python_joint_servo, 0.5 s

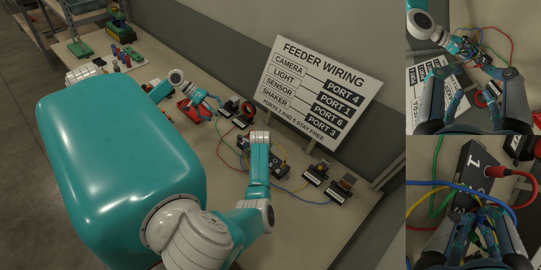R joints 42 2 -40 65 18 -63 66, 555 10 51, 47 25 -84, 86 -34 38, 5, tips 0 -3 120, 16 0 121, 0 15 121, -5 0 123. L joints 8 19 3 117 61 -84 5, 436 198 187, 41 -71 -58, -81 1 -59, 56, tips 0 35 123, 34 0 123, 0 -34 123, -34 0 123. Torso joints 600. Base. Camera -38 -397 902, 38 54 -75, 82 -57 1
right.servo_j([0.730, 0.031, -0.698, 1.142, 0.313, -1.107, 1.149])
right.gripper.move(0.005)
right.move_thumb(0.000, -0.003, 0.120)
right.move_index(0.016, 0.000, 0.121)
right.move_middle(0.000, 0.015, 0.121)
right.move_ring(-0.005, 0.000, 0.123)
left.servo_j([0.148, 0.328, 0.047, 2.039, 1.072, -1.458, 0.080])
left.gripper.move(0.056)
left.move_thumb(0.000, 0.035, 0.123)
left.move_index(0.034, 0.000, 0.123)
left.move_middle(0.000, -0.034, 0.123)
left.move_ring(-0.034, 0.000, 0.123)
torso.move(0.600)
base.move(0.000, 0.000, 0.000)

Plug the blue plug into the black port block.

right.servo_j([0.746, 0.033, -0.726, 1.099, 0.344, -1.084, 1.159])
right.gripper.move(0.000)
right.move_thumb(0.000, 0.017, 0.104)
right.move_index(-0.015, 0.000, 0.098)
right.move_middle(0.000, -0.016, 0.098)
right.move_ring(0.029, 0.000, 0.091)
left.servo_j([0.152, 0.329, 0.048, 2.034, 1.074, -1.459, 0.080])
left.move_middle(0.000, -0.035, 0.123)
left.move_ring(-0.035, 0.000, 0.123)
